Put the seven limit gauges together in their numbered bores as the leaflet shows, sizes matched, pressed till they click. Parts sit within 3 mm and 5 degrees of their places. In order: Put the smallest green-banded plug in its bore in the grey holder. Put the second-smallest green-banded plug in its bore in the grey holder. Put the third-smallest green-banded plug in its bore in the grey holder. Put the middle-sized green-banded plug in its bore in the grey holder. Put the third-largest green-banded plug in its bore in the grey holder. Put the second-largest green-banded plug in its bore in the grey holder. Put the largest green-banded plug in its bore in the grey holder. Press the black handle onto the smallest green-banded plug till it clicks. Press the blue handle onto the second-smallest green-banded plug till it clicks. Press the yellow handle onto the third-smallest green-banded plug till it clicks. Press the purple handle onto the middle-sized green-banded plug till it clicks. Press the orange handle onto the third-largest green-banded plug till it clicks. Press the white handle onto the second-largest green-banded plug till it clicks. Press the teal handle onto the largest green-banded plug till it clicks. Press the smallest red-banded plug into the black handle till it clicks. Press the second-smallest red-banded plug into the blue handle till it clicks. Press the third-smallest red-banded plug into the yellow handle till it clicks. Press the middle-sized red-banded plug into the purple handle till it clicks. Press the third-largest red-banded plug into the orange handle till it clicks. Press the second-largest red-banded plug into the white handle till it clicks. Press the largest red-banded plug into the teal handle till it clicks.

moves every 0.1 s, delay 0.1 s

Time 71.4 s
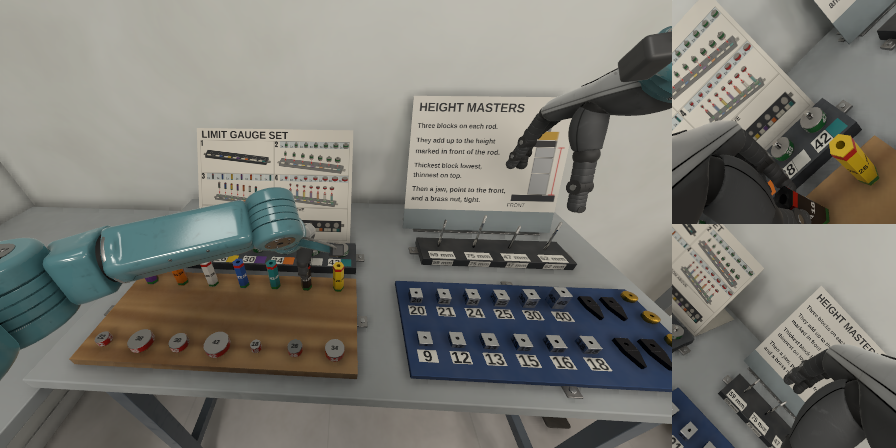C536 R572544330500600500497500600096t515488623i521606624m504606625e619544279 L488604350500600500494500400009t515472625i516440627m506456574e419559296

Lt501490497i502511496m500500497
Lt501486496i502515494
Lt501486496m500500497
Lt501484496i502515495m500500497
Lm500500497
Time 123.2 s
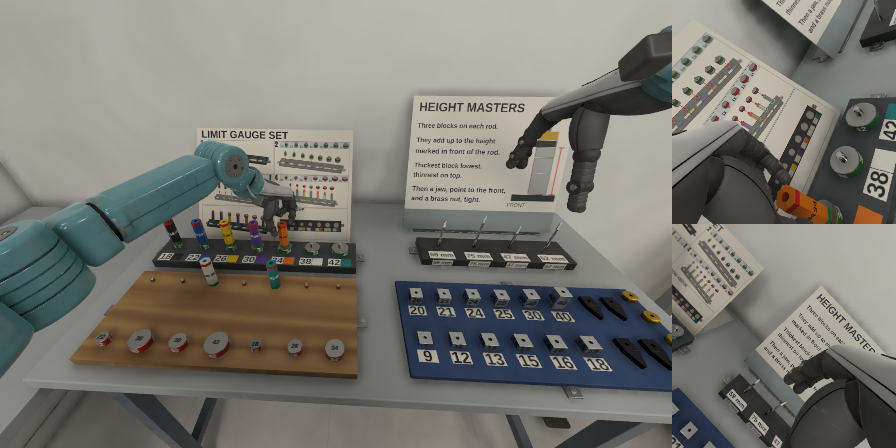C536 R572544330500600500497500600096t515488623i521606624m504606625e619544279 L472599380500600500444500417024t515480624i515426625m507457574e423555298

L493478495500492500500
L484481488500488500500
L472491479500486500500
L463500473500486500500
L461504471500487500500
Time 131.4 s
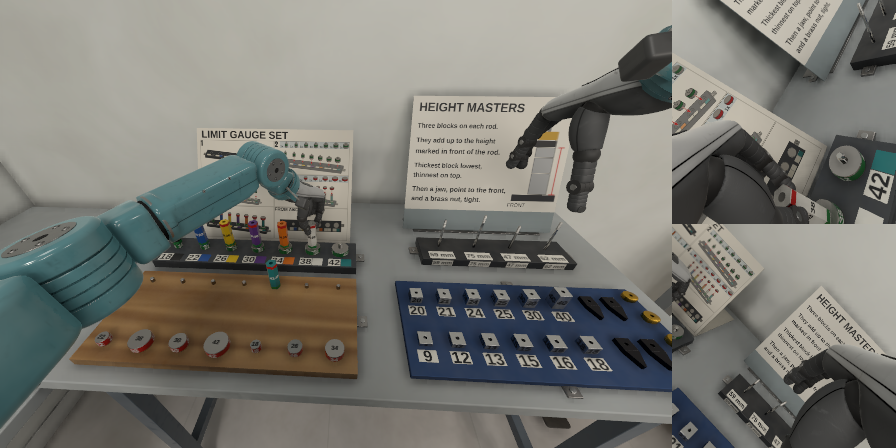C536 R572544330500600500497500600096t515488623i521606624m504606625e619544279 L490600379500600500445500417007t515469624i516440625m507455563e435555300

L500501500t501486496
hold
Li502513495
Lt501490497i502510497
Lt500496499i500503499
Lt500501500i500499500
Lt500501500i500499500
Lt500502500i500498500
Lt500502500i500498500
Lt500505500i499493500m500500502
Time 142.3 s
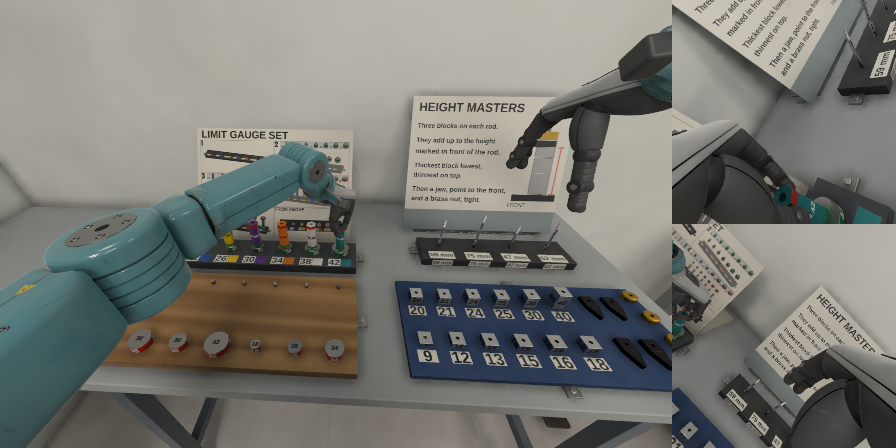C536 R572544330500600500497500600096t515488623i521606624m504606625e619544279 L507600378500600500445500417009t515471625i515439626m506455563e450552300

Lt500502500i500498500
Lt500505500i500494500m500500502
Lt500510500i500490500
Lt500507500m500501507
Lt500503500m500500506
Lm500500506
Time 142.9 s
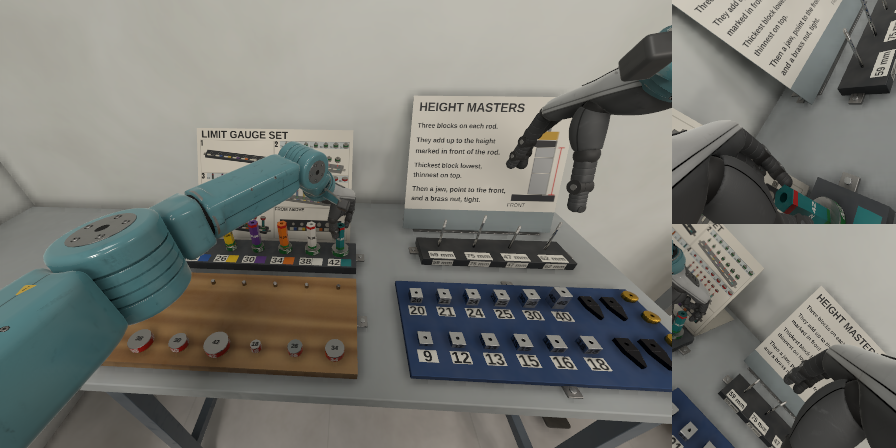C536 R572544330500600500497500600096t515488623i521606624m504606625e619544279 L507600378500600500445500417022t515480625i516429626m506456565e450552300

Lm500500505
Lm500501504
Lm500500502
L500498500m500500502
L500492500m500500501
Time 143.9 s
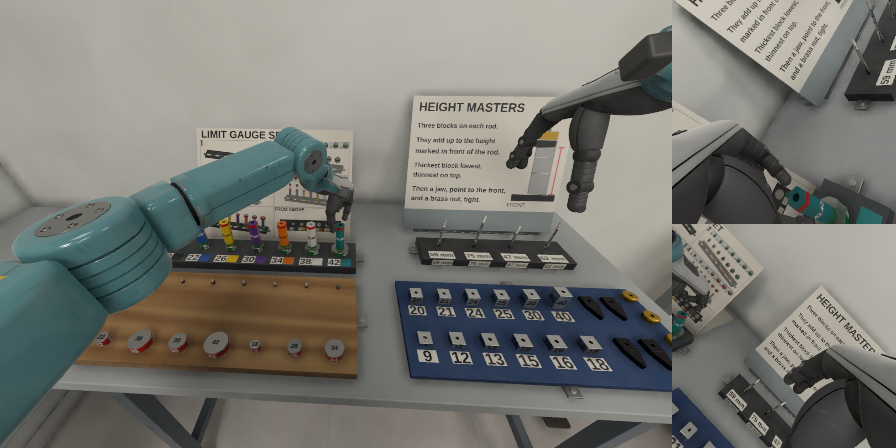C536 R572544330500600500497500600096t515488623i521606624m504606625e619544278 L505592375500600501449501414023t515480625i516427626m506456574e443548301

L473508457499491500500
L472513455499490500500
L473516454499490500500
L473516454499490500500
L472517454499491500500
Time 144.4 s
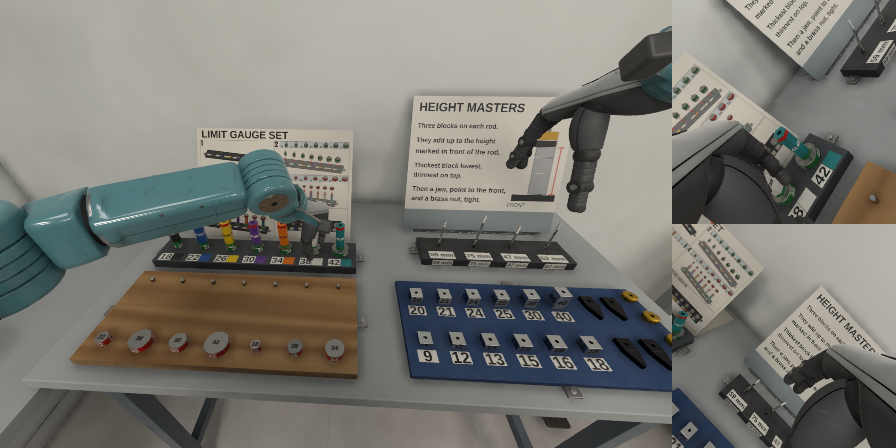C536 R572544330500600500497500600096t515488623i521606624m504606625e620544279 L492595353500600501465501406023t515479625i516427626m506456574e417548297

L472517454499491500500e468505484
L472517455499490500500
L473516455499490501500
L475515458499490501500
L477514462499490501500
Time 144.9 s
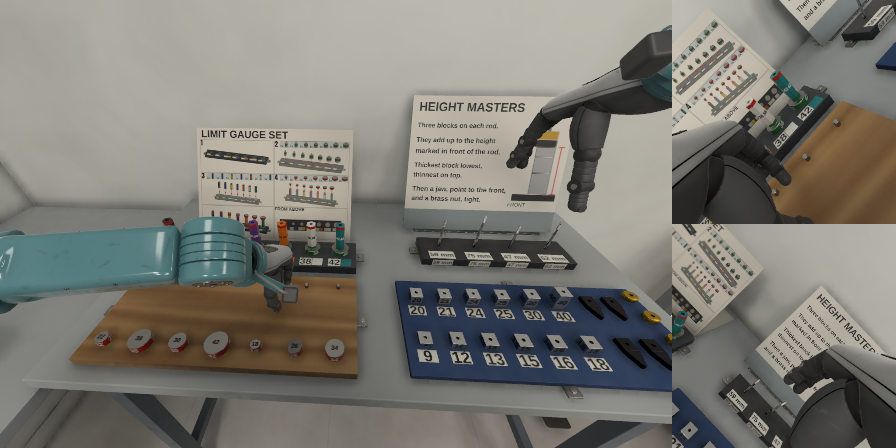C536 R572544330500600500497500600096t515488623i521606624m504606625e619544279 L477604330501600501482501402023t515479625i516427626m506456574e400552288

L482511470499492500500
L486509477499495500500
L492506487e493500494
L497502495
hold
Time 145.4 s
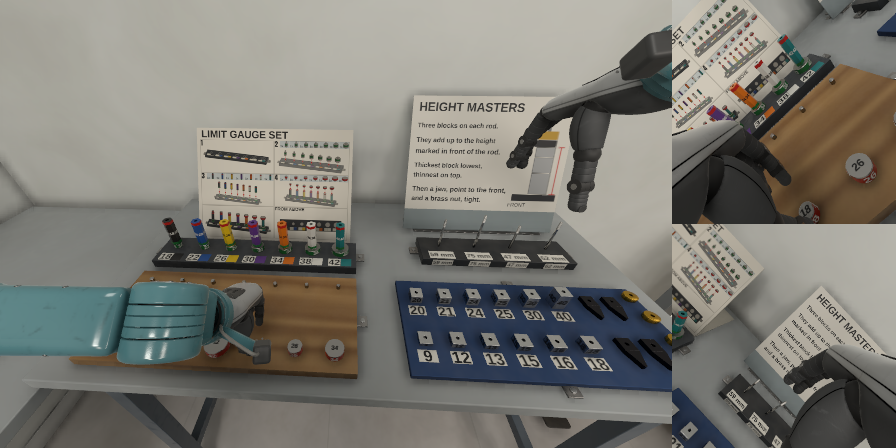C536 R572544330500600500497500600096t515488623i521606624m504606625e620544279 L468609315501600501493501400023t515480625i516427626m506456574e393556282

hold
hold
L500507500t500494500i500505500
L500513500t500493500i500506500
L500515499
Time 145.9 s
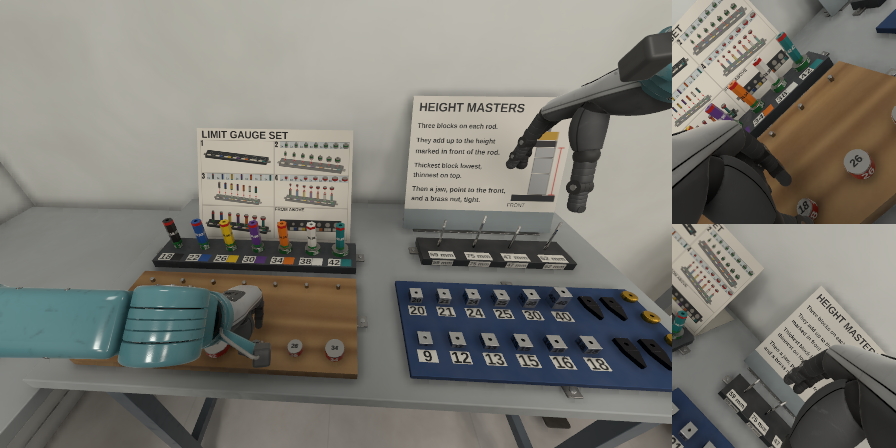C536 R572544330500600500497500600096t515488623i521606624m504606625e619544279 L468611315500600500493500400019t515477625i516429626m506456574e393556282

L500512500t500494500i500506500
L500509500t500494500i500506500
L500505500i500506500
Lt499494500i500506500
L500501500t499499500i500506500
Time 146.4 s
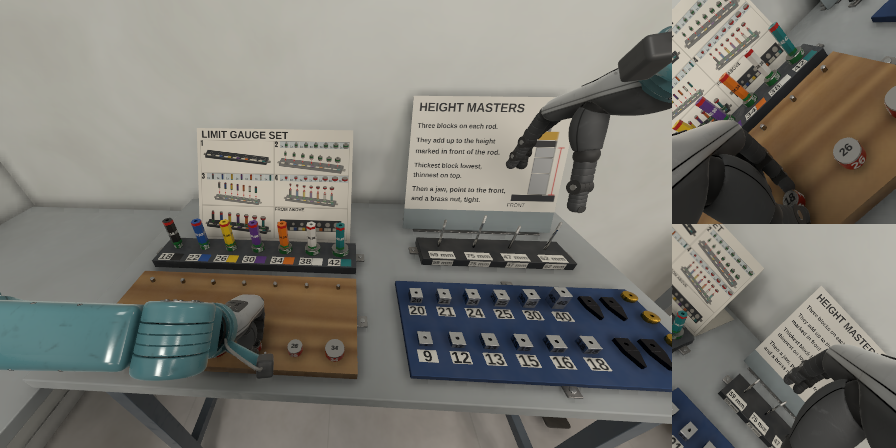C536 R572544330500600500497500600096t515488623i521606624m504606625e619544279 L468615315500600500493500400007t516469625i516438626m506456574e393559282

Lt500496499i500504499
Lt501491497i501508497m500500498
Lt501486495i502512495m500500497
Lt501485495i502513495
Li502514495m500500497
L500499500m500500497
L500493500m500500497
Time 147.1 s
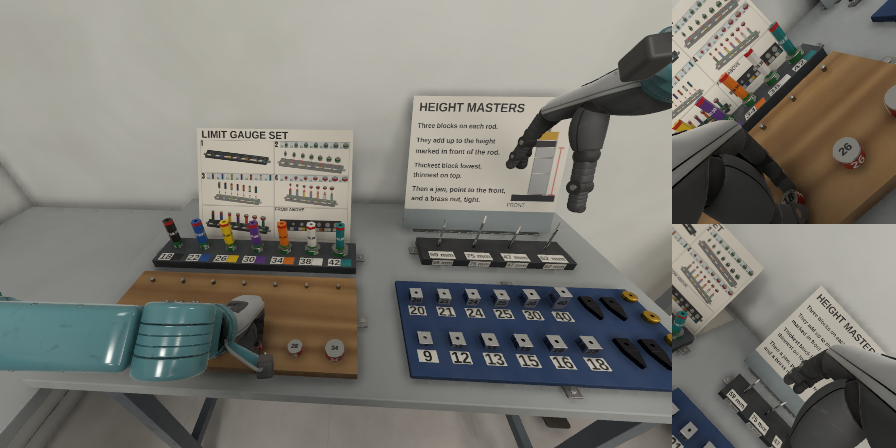C536 R572544330500600500497500600096t515488623i521606624m504606625e619544279 L468616315500600500493500400004t515467624i516440625m506456571e393559282

L498486502
L491482510m500500497
L483481518
L474483527
L467485534m500500497e483485484
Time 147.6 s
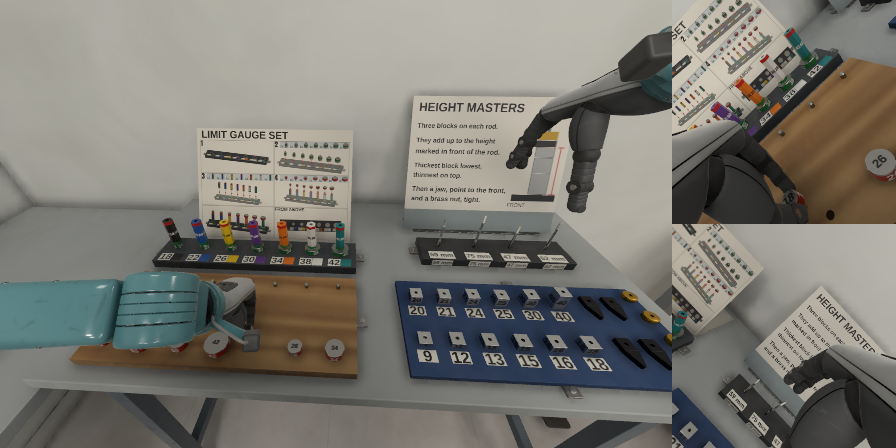C536 R572544330500600500497500600096t515488623i521606624m504606625e619544279 L463608320500600500493500400004t515467624i516440625m507456567e390555280

L463486537e485486484
L463486538
L464486537m500499498
L464486537
L464486538
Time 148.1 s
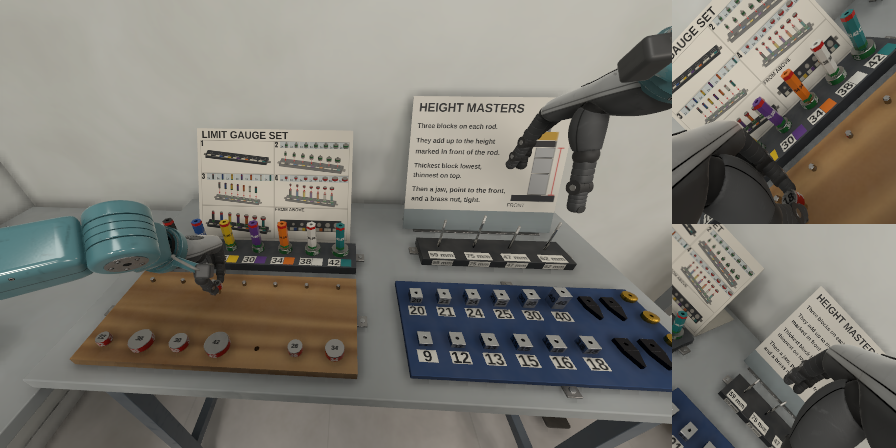C536 R572544330500600500497500600096t515488623i521606624m504606625e620544279 L445601340500600500493500400004t515467624i516440625m507455563e383550273

L463486538
L463487537
L464486537
L464486537e508493510
L464487537e511492513
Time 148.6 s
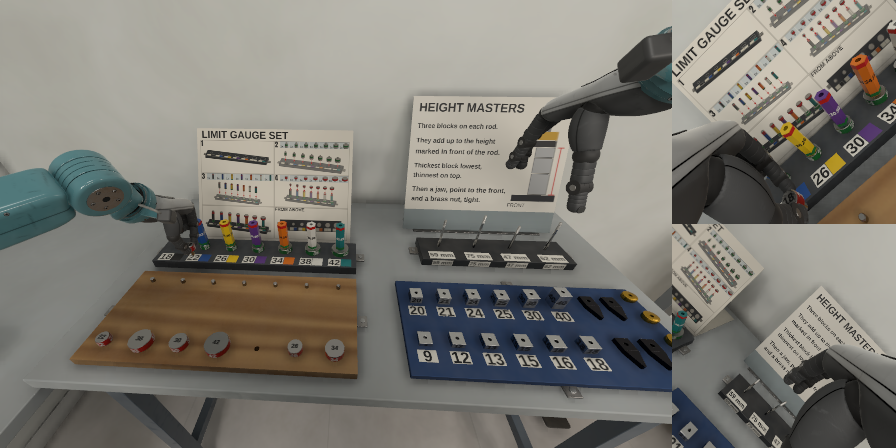C536 R572544330500600500497500600096t515488623i521606624m504606625e620544279 L426594360501600500493500400005t515467624i516440625m507455563e384547274

L464487537
L464487537
L467488534
L471491530
L478498523
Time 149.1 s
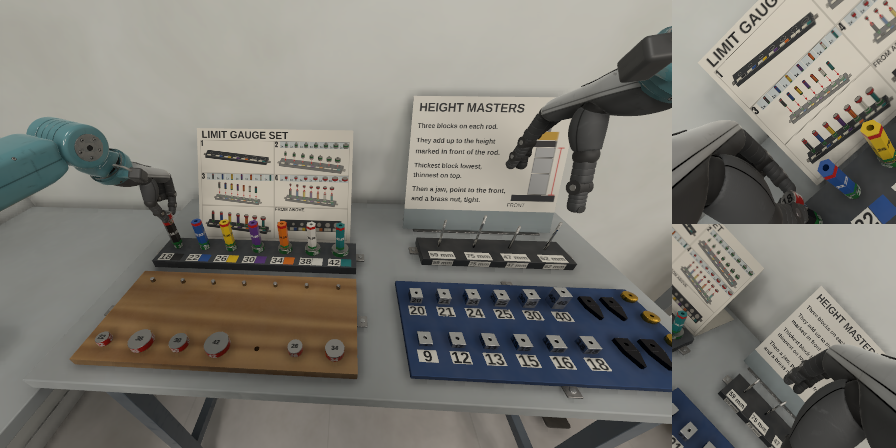C536 R572544330500600500497500600096t515488623i521606624m504606625e620544278 L408587379501600500493500400004t515467624i516440625m507455563e393545283

L484505516
L492506508
L497502503
hold
hold
hold
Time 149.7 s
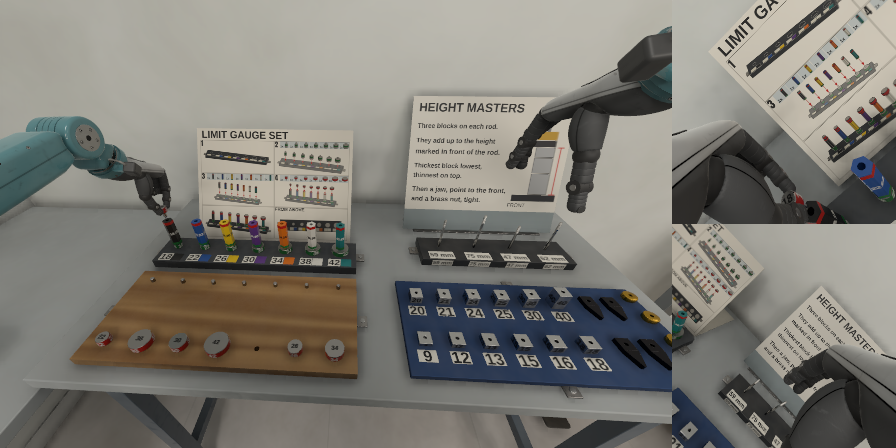C536 R572544330500600500497500600096t515488623i521606624m504606625e619544279 L402588385500600500493500400004t515467624i516440625m507455563e401545289

L500503500
L500507500
L501508500
L501507500
L500506500
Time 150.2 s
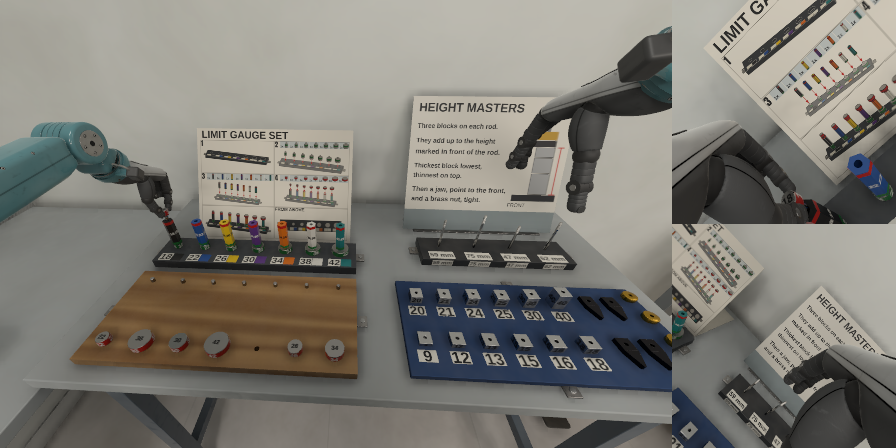C536 R572544330500600500497500600096t515488623i521606624m504606625e620544278 L403590385500600500493500400004t515467624i516440625m507455563e401546289

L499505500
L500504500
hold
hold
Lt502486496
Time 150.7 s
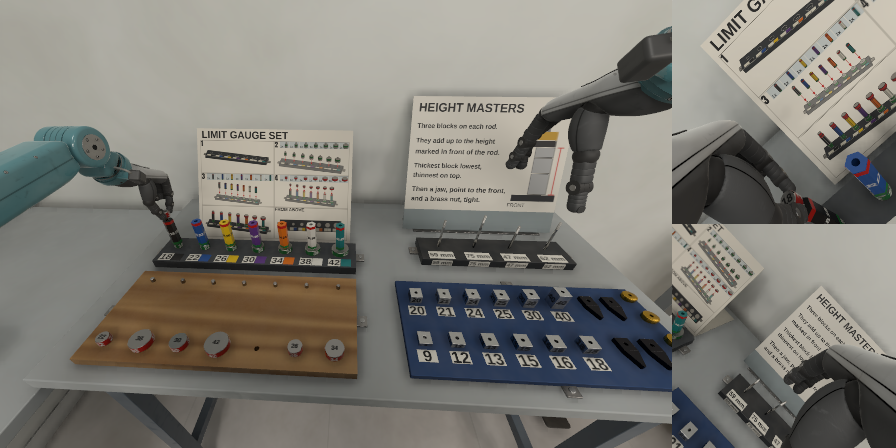C536 R572544330500600500497500600096t515488623i521606624m504606625e619544279 L403592385500600501493501400004t515467624i516440625m507455563e401547289

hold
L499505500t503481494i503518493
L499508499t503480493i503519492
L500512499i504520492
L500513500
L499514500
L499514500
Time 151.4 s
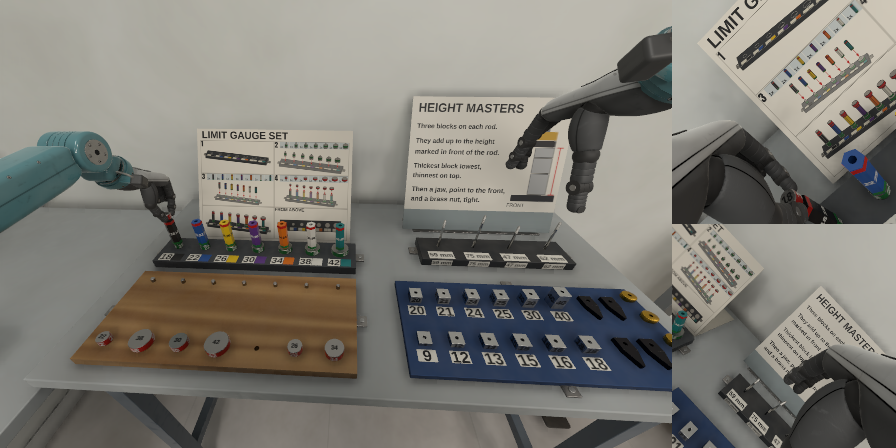C536 R571544330500600500497500600096t515488623i521606624m504606625e619544279 L403593385500600501493501400003t515466624i518441625m507455563e401548289

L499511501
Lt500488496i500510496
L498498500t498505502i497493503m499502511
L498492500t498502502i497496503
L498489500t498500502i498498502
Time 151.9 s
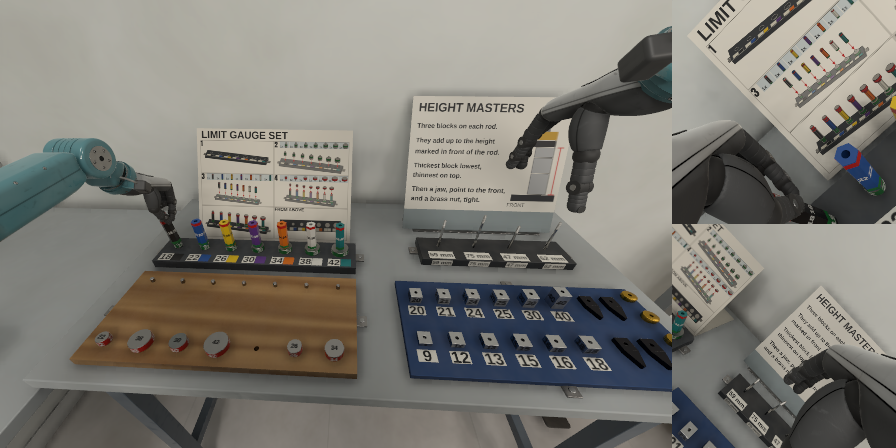C536 R572544330500600500497500600096t515488623i521606624m504606625e619544279 L403596385500600500493500400000t517460623i517447624m506457568e401550289

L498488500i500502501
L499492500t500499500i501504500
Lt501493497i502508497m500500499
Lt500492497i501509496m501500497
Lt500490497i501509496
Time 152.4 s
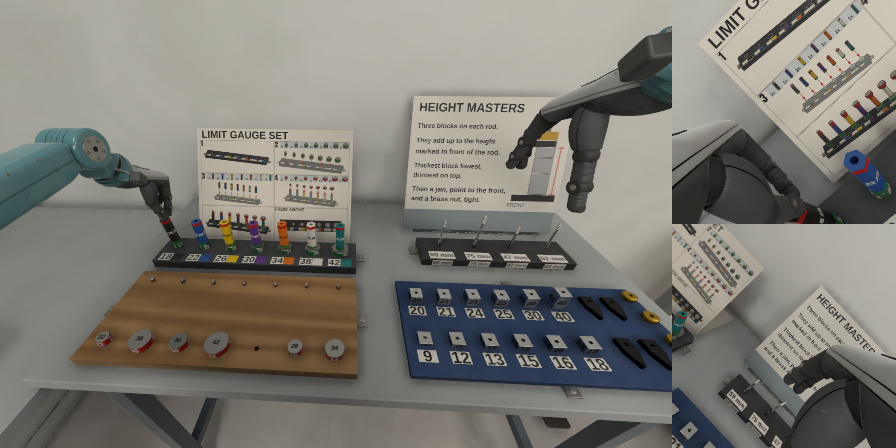C536 R572544330500600500497500600096t515488623i521606624m504606625e619544279 L403592385500600500493500400000t516460624i517448625m506457573e401548289

Lm500500497
Li501508498m500500497
L501500500t500498499i500502499m500500499
L502499500t500511500i499489500m500500503
L502498500t500520501i499479501m500500505
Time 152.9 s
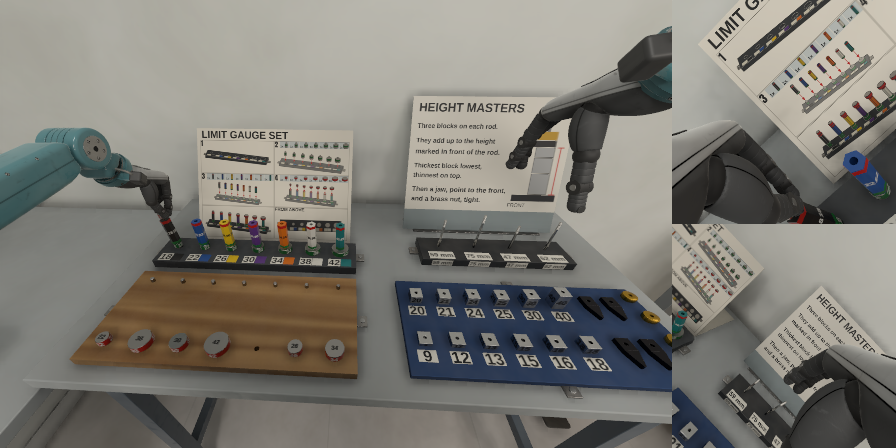C536 R572544330500600500497500600096t515488623i521606624m504606625e620544279 L403592385500600500493500400000t515459624i516448625m506457569e401548289

L502497500t500519500i499481500m500500502
L502495500m500500502
L500492500
L498490500t500502500
L497491500
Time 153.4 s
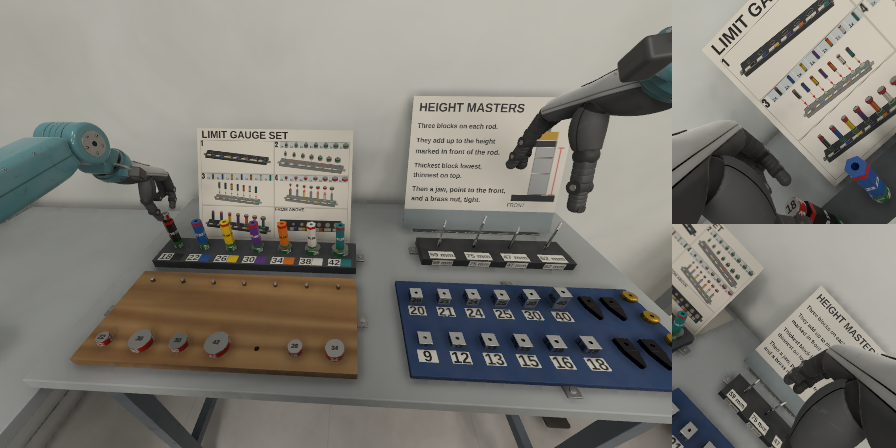C536 R572544330500600500497500600096t515488623i521606624m504606625e620544279 L403589385500600500493500400021t515479624i515428625m506457574e401547289

hold
L499499500
hold
hold
hold
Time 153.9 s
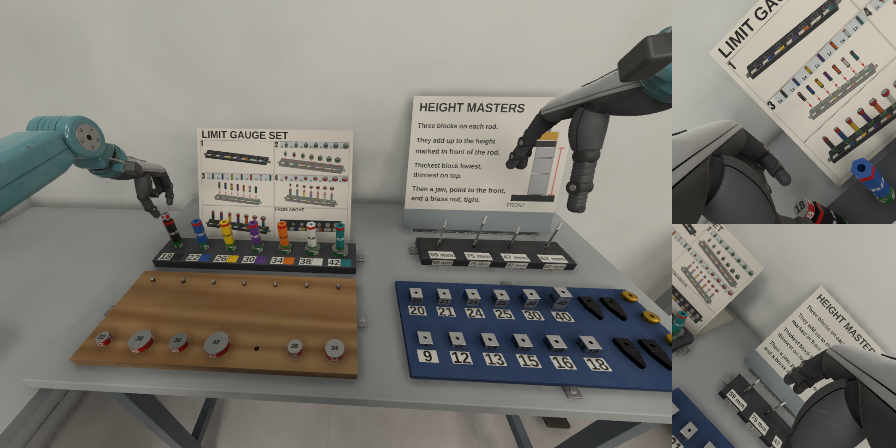C536 R572544330500600500497500600096t515488623i521606624m504606625e620544279 L403588385500600500493500400022t515479624i515428625m506457574e401546289

hold
Lt500498500
L500501500t500494500i500504500
hold
L499502500t500495500
Lt500496500i500504500
Lt500496500i500504500
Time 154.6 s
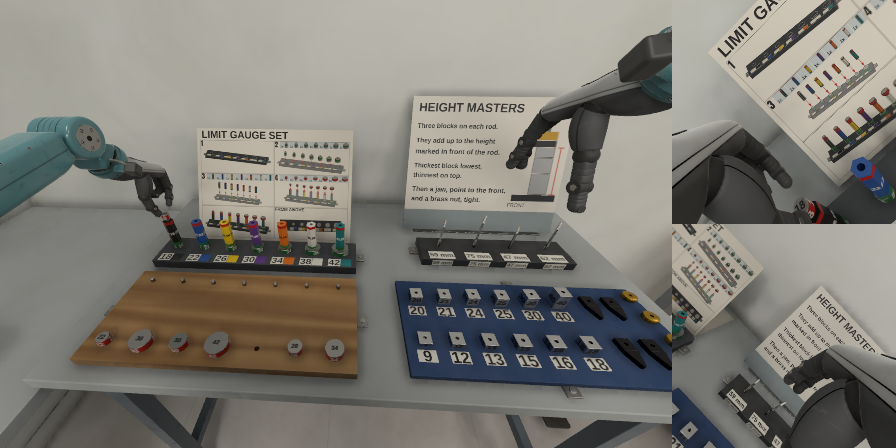C536 R572544330500600500497500600096t515488623i521606624m504606625e619544279 L402588385500600500493500400014t515473624i516431625m506457574e401546289

L500501500t500496500i500504500
L500502500t500496500i500504500
Lt500496500i500504500
L500501500t500496500i500504500
L499501500t500496500i500504500
